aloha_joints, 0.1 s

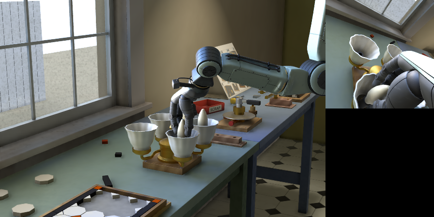R joints -5 0 106 -36 -95 70, 510 -81 953, 0 0 -100, 31 -95 1, 22, tips 12 35 148, 32 75 149, 9 78 150, -13 52 67. Torso joints 819. Base. Camera 712 1388 1377, -9 -97 -23, -100 10 0
[-0.082, -0.007, 1.851, -0.633, -1.651, 1.226, 0.19, 0.012, 0.035, 0.148, 0.032, 0.075, 0.149, 0.009, 0.078, 0.150, -0.013, 0.052, 0.067, 0.819, 0.000, 0.000, 0.000]

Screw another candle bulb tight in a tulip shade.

[-0.099, 0.071, 1.764, -0.664, -1.806, 1.440, 0.06, 0.026, 0.058, 0.140, 0.029, 0.065, 0.146, 0.008, 0.064, 0.144, -0.013, 0.052, 0.068, 0.819, 0.000, 0.000, 0.000]
